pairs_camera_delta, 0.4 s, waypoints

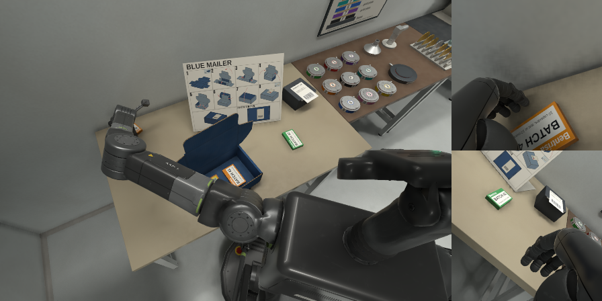R 560 69 846, -10 37 92, -54 -80 26, 50, tips 15 14 124, 21 79 126, 4 79 125, -12 80 122, -28 82 110. L -434 -93 1040, -1 51 86, 75 57 -33, 81, tips 15 1 124, 21 -95 126, 4 -95 125, -13 -95 121, -28 -96 106. Base. Camera 885, 1 -51 -86

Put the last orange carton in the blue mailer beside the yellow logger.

R: position x=+0 y=+0 z=+0 rotation rx=-0.1 ry=+0.0 rz=+0.0 grip=-1 thumb thumb_x=+0 thumb_y=+0 thumb_z=+0 index index_x=+0 index_y=+0 index_z=+0 middle middle_x=+0 middle_y=+0 middle_z=+0 ring ring_x=+0 ring_y=+0 ring_z=+0 little little_x=+0 little_y=+0 little_z=+0 | L: position x=-2 y=+10 z=+12 rotation rx=+0.0 ry=-0.2 rz=-0.5 thumb thumb_x=+0 thumb_y=+0 thumb_z=+0 index index_x=+0 index_y=+0 index_z=+0 middle middle_x=+0 middle_y=+0 middle_z=+0 ring ring_x=+0 ring_y=+0 ring_z=+0 little little_x=+0 little_y=+1 little_z=+0 | base forward=+0 left=+0 turn_left=+0.0
